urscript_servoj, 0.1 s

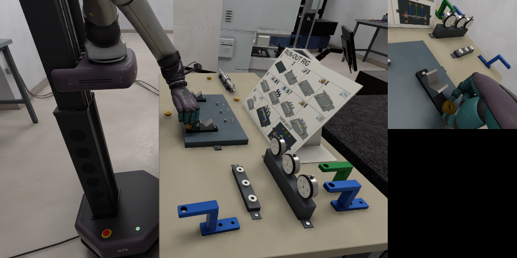R joints 77 53 49 136 52 -60 -40, 320 -248 912, 2 1 -100, 38 -92 0, 11, tips 15 28 125, 16 64 126, 7 43 70, -10 41 63, -22 40 57. Torso joints 770. Base. Camera 197 -904 1331, 17 82 -55, 98 -18 4
servoj([1.3423, 0.9277, 0.8467, 2.3787, 0.9044, -1.0457, -0.7053])
rq_move(226)
set_thumb([0.015, 0.028, 0.125])
set_index([0.016, 0.064, 0.126])
set_middle([0.007, 0.043, 0.070])
set_ring([-0.010, 0.041, 0.063])
set_little([-0.022, 0.040, 0.057])
set_torso([0.770])
set_base([0.000, 0.000, 0.0000])

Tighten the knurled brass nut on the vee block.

servoj([1.3405, 0.9275, 0.8477, 2.3774, 0.9091, -1.0450, -0.7064])
rq_move(228)
set_thumb([0.016, 0.025, 0.124])
set_index([0.015, 0.067, 0.126])
set_ring([-0.010, 0.041, 0.062])
set_little([-0.021, 0.040, 0.057])
set_base([0.000, 0.000, 0.0003])
